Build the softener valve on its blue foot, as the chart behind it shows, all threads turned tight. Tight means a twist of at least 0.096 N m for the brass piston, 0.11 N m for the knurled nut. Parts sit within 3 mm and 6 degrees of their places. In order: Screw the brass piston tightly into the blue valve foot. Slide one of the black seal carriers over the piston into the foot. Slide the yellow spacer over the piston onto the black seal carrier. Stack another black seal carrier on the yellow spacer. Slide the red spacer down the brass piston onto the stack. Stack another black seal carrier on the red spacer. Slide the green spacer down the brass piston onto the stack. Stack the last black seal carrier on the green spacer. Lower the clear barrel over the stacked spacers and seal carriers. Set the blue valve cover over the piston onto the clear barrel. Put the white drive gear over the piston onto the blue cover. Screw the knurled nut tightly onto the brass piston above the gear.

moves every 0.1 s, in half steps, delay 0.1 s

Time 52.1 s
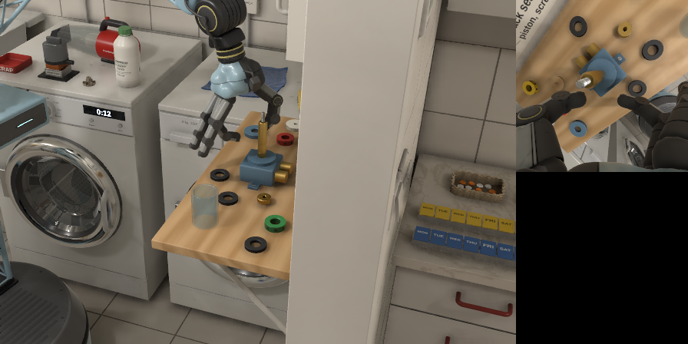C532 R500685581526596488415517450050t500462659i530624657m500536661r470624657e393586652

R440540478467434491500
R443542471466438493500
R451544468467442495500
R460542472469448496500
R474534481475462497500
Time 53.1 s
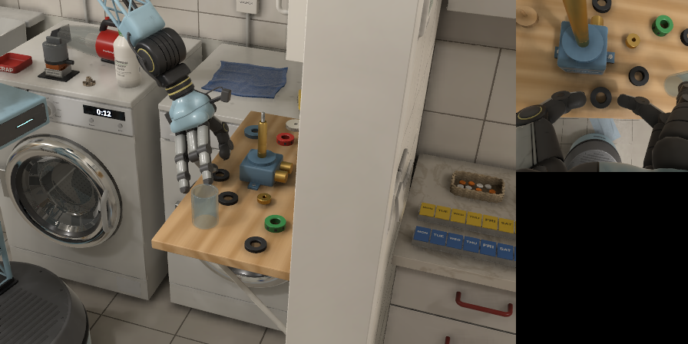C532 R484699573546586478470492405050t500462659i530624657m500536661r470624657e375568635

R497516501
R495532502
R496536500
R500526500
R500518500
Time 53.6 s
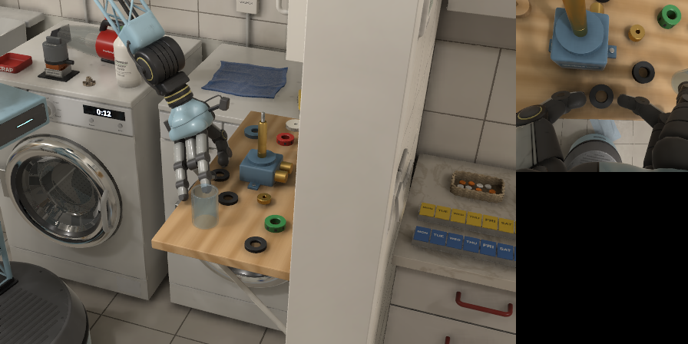C532 R483704573546586478469492405050t500462659i530624657m500536661r470624657e377569634

R500512500
hold
R498510499t500499502
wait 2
Rt500503501m500496499
Rt500505500m500495499
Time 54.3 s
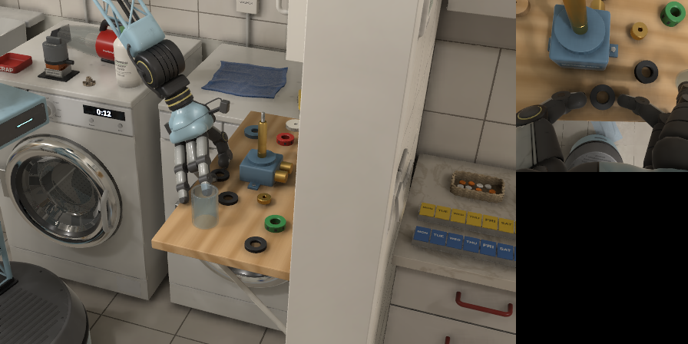C532 R484705573546586479469493405049t500463658i530624657m500536661r470625657e378569632

hold
Rm500496499
R499506497t500505501m500494500
Rt500506501
Rm500495500
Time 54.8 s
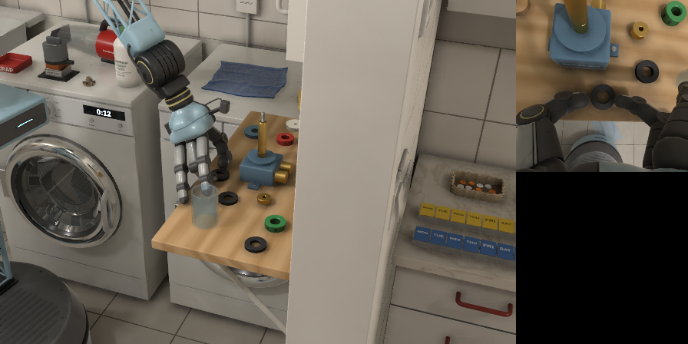C532 R484706573546586479469493405038t500467657i530624657m500529660r470625657e378569632

Rt500499500m500498499
Rt500501499i500497503m500493497r500496503
Rt500504498i500493506m500490495r500493506
Rt500506498i500493506m500489495r500493506
Ri500492506r500492506
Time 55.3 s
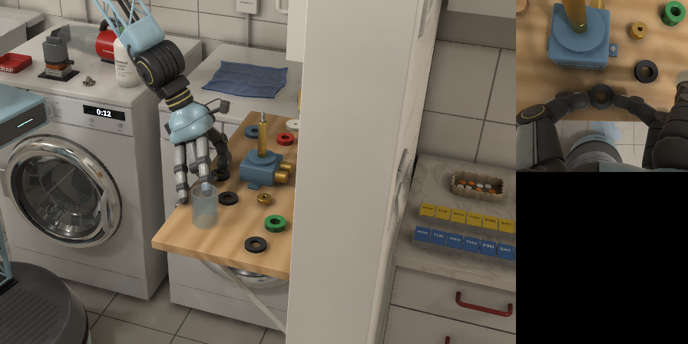C532 R483706573546586479469493405036t500468657i530622659m500527660r470624658e378569632

Ri500492506r500492506
Ri500492506
R500504500i500492505r500492506
Ri500492505
Ri500492505
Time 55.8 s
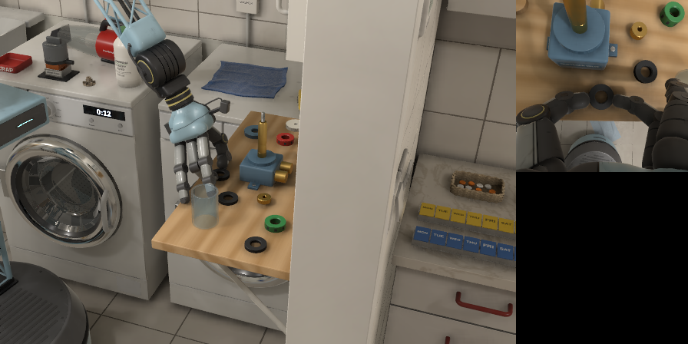C532 R483705573546586478469492405036t500468657i530610668m500527660r470621660e378570633

R500502500i500492505r500492506
Ri500492504
R500500500
R501494503
R501486503t500507498i500497501r500492506
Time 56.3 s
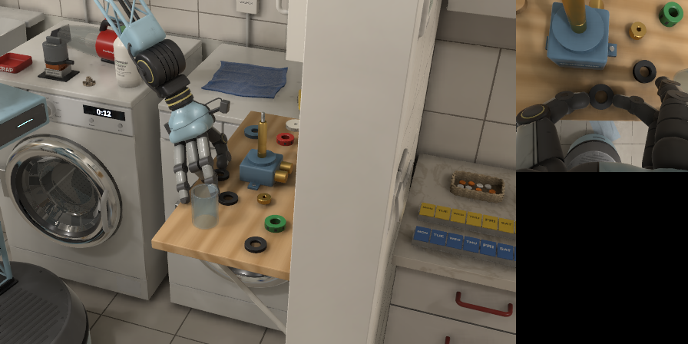C532 R483705573545586477469491405036t500468657i530598675m500527660r470619661e378570634

R501470503
R498450499503498499500r500492505
R499426497t500505498m500493497r500492505
R500402500500496500500t500503499i500501500m500495499r500492505
R507388503500496500500i500503499m500495498r500493504
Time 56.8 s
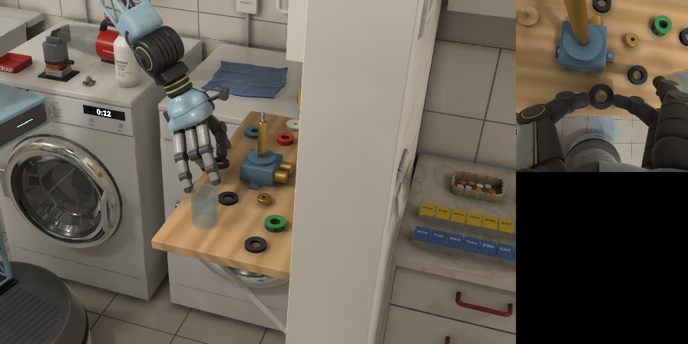C532 R483696573546586479470493405036t500468658i530595676m500527660r470608669e373567635

R515384505500496500500t500504499m500494498r500493504
R531390506500496500500t500505498i500500499m500493497r500493504
R551398509499494502500t500506498i500499500m500492497r500494503e499502515
R570416507499494502500i500498501m500491496e531516515
R589444504500494500500t500507497m500490496r500497501e556530509
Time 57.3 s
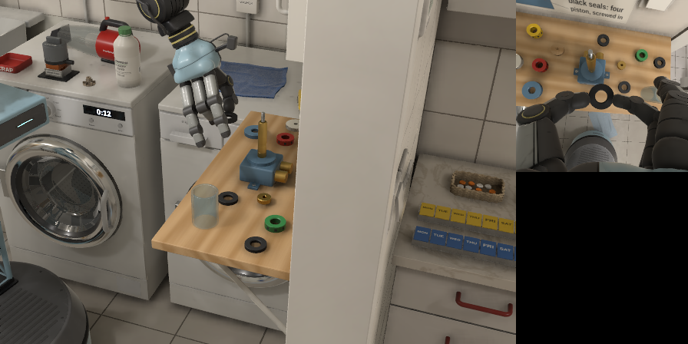C532 R489667574547586481474493404035t500468658i530596675m500527660r470598675e364563639

R587478499
R565508498500496500500
R538520498
R515512496t500506497
R503504499t500504498i500499500m500494498r500499501
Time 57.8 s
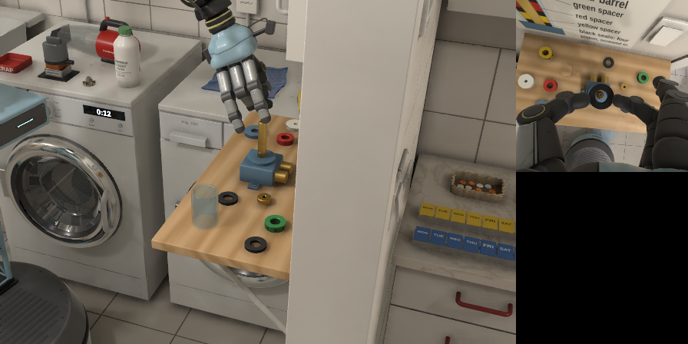C532 R507662575546587483478492403035t500468658i530595676m500527660r470595676e377570640

Rt500503498i500502499m500495498r500502499
R498500499501500498500i500504498r500504498
Ri500506497r500506497
Ri500505498r500505498
R497504501
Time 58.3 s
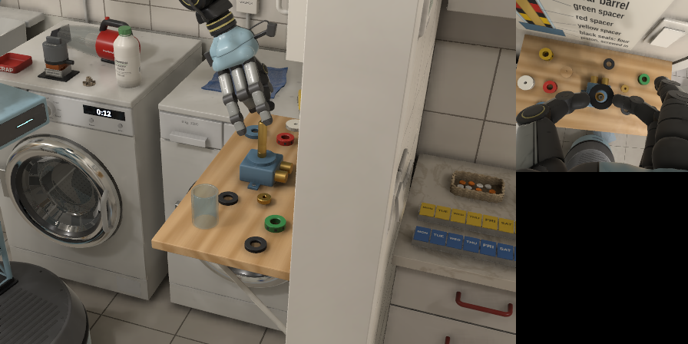C532 R507662574548586483478493403036t500468658i530598675m500527661r470598674e378570640

R497512501
R495522502i500501499r500501499
R497534501
R500536500
R500532500
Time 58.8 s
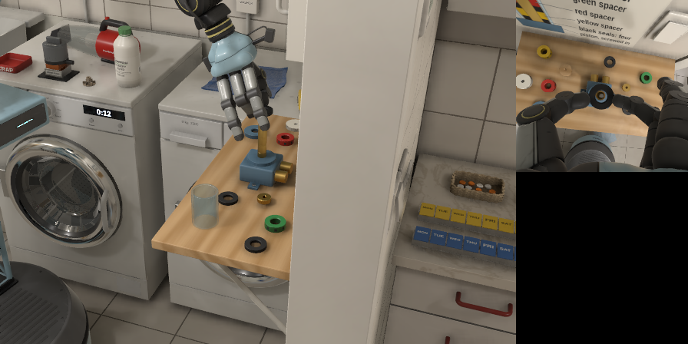C532 R507666575548586483478493403036t500468658i530602673m500527661r470602673e378571640

R498526499
R498528499
R500536500
R500546500
R500552500
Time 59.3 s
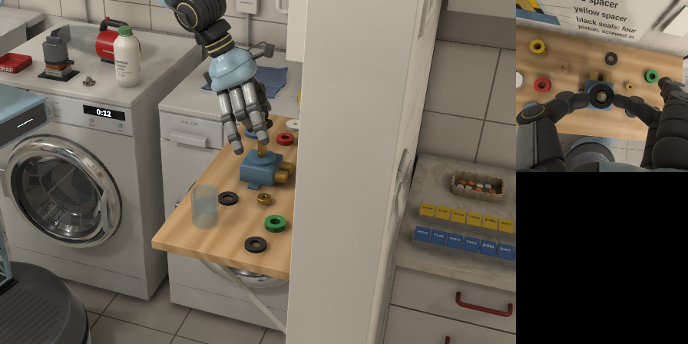C532 R507675575548586483478493403036t500468657i530602672m500527661r470602672e381572639

R500554500
R500552500i500499501r500499501
R498552499t500503499
R500544500i500500501r500500501
R500530500i500501500r500501500
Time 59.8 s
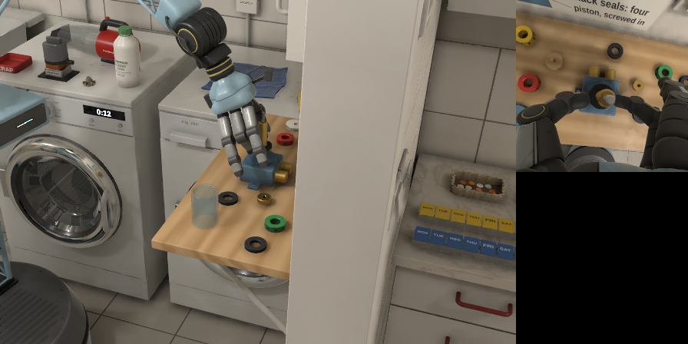C532 R507688575547586483478493403036t500469657i530602673m500527661r470602673e385575637

R498514499
Ri500502499
hold
hold
Rt500502499i500501499m500496499
Rt500501500i500499500m500499500
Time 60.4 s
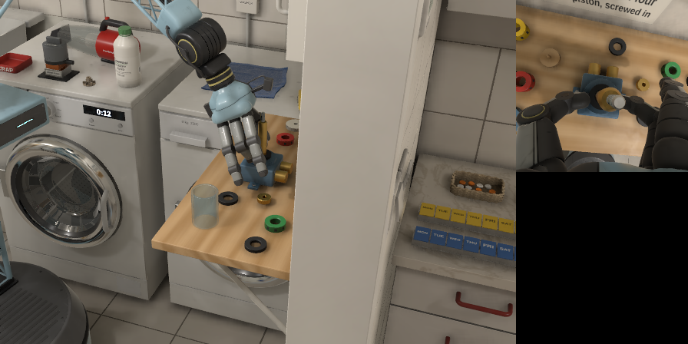C532 R507692575548586483478493403036t500469657i530604672m500527661r470603673e387576636

Rt500499500m500501500
hold
Rt500498500m500501500
Rt500498500m500502500
Rt500496500m500504500
Rt500493502i500507496m500507501r500507496
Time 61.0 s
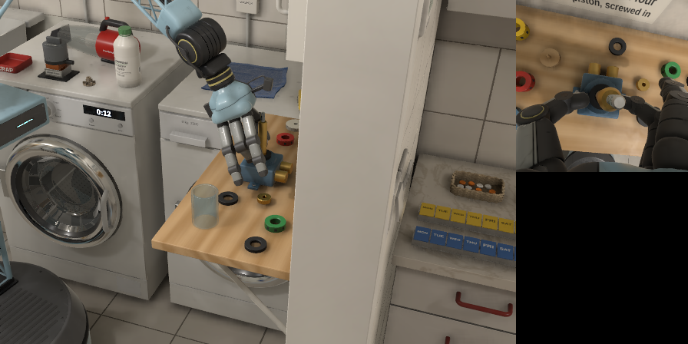C532 R507693575548586483478493403039t500467657i530603672m500529661r470603673e387576636

Rt500492503i500514491r500514491
Rt500493503i500516489r500515490
R502500501t500494503i500513490r500512491
Ri500508493r500509492
R502498501i500505496
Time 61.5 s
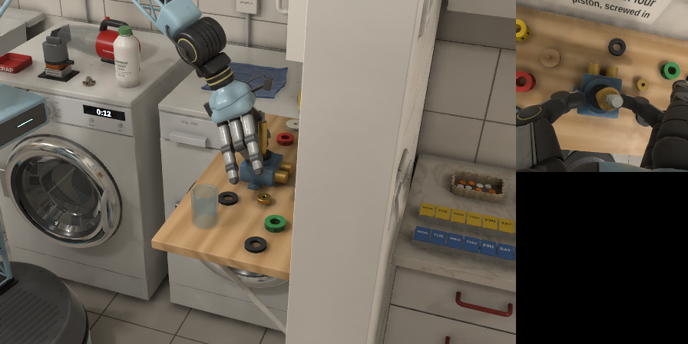C532 R507692575548586483478493403051t500461659i530620661m500535662r470619662e387576636

R510484498497498501500i500503497
R524464496494496504500t500500501r500503497
R547444494489492508500t500503499r500506495
R568436497485490513500t500504499
R584442509483488512500r500507493
